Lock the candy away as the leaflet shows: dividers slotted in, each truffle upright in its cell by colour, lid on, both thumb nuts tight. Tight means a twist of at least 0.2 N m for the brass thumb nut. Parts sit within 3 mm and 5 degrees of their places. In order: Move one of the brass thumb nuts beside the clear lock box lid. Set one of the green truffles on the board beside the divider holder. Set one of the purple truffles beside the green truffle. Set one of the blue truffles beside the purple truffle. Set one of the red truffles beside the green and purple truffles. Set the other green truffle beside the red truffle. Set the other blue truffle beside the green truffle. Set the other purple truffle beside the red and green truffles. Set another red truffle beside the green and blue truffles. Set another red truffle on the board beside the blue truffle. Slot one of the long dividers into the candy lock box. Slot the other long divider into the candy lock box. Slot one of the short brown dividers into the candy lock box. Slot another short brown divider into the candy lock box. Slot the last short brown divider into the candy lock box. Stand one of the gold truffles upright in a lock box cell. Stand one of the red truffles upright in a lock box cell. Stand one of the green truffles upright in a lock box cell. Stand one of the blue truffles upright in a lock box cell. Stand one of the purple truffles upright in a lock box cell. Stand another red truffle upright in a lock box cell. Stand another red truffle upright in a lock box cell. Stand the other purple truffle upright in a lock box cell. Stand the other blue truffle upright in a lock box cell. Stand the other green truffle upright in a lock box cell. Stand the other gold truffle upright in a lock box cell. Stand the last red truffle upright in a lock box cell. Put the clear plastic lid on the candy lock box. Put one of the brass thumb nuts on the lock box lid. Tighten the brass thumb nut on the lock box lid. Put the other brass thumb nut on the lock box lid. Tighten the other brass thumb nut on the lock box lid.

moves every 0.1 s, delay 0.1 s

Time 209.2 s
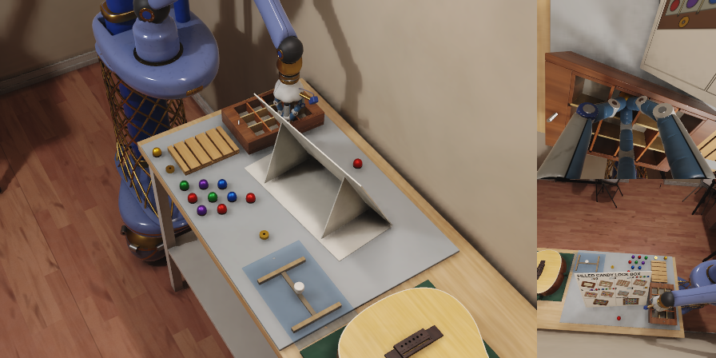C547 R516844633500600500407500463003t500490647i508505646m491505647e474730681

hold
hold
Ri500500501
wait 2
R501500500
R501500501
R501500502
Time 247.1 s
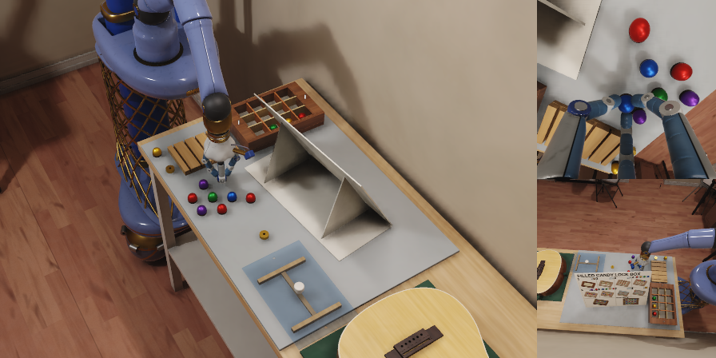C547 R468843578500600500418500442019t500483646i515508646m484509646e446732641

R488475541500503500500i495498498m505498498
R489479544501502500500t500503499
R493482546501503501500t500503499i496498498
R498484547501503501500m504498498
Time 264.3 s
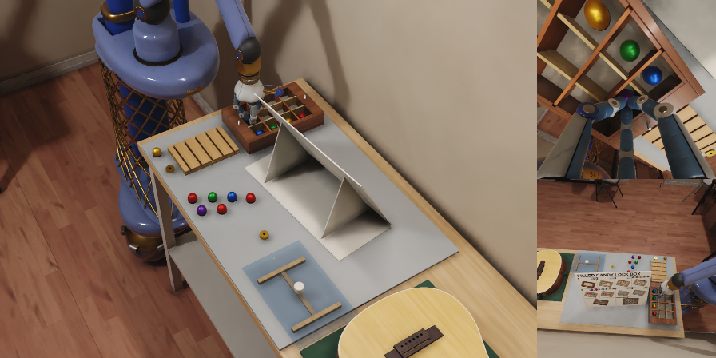C547 R488844633501600500429500429004t500490647i509505647m491505646e451716668

R500500499
R501500498
R501501497
R501501497
hold
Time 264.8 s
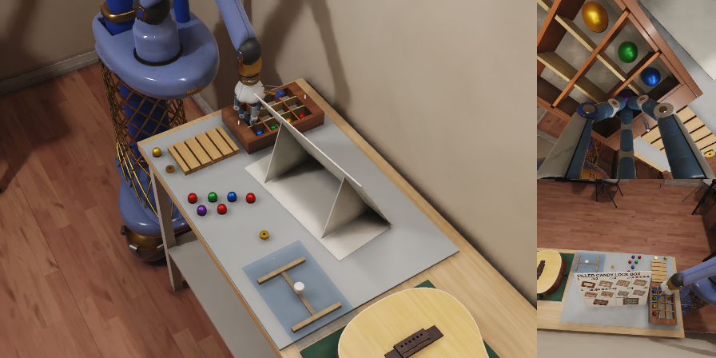C547 R488844632501600500429500429004t500490647i509505647m491505646e451717668

R500499500
R499491500
R499482500
R499481500
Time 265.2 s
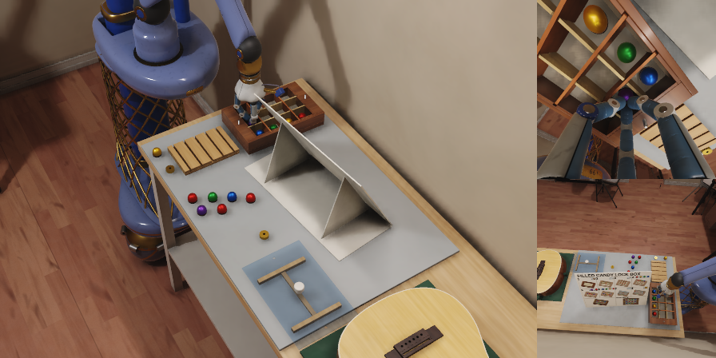C547 R488840632501600500429500429005t500490647i509505647m491505646e449715669

R500486500
R500493500
R500497500
hold
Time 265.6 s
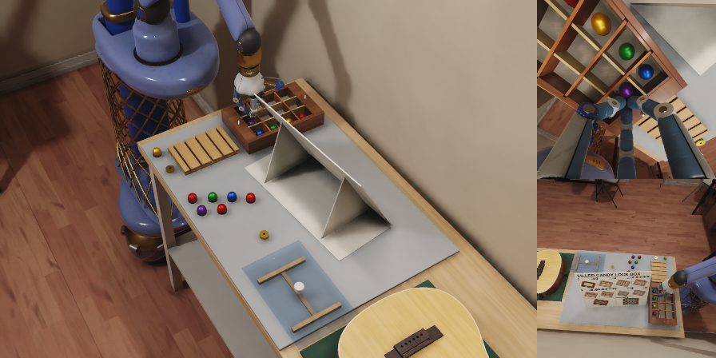C547 R488836632501600500429500429005t500490647i509505647m491505646e447713671

hold
hold
R490496494500501501500t500495500i504503500m496502500
R479492487500502501500t500489500i509505500m491505500
R469493481500502500500t500484499i514508500m486508500
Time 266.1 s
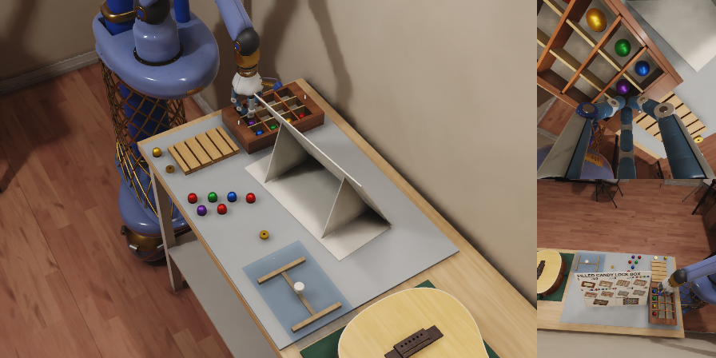C547 R484834629500600500428500430012t500486647i512507647m488507646e445712671

R462497475500502500500t500484499i514508500m486508500
R461501469500503500500
R464503465500503500500t500495500
R470504461500503501500
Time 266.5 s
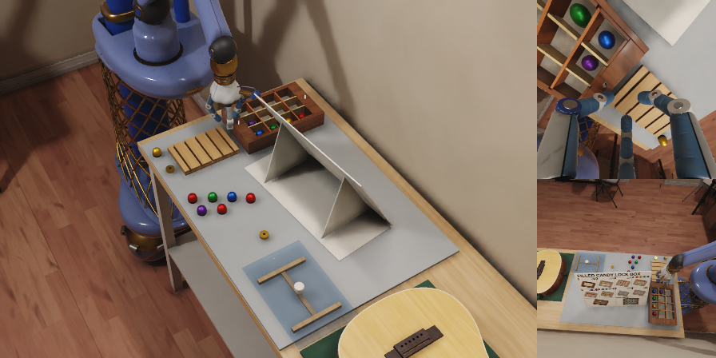C547 R469834618501600500426500433041t500471646i524514647m476514646e440712667

R475505458500503501500
R478507455500503500500
R481507454500503500500
R484507454499502501500
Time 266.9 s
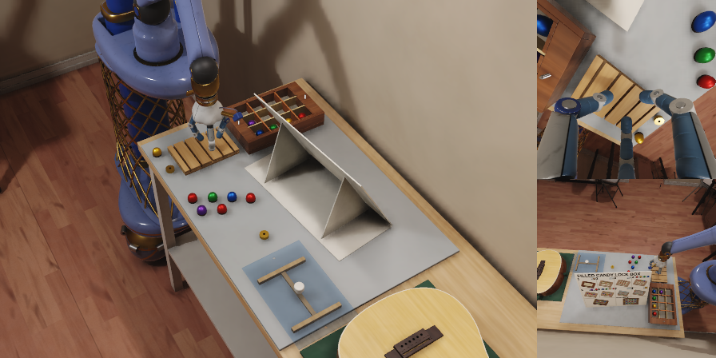C547 R457837596500600501422501437043t500470646i525515647m475515646e439719653

R486508454499502501500
R486508453499503500500
R486508453
R487508456499502500500
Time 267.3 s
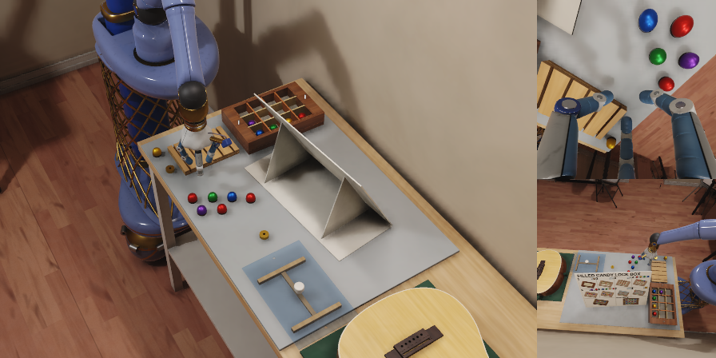C547 R452840578499600501420500439043t500470646i525515647m475515646e439726643

R489507462499503500500
R492505471
R495503482
R499501492
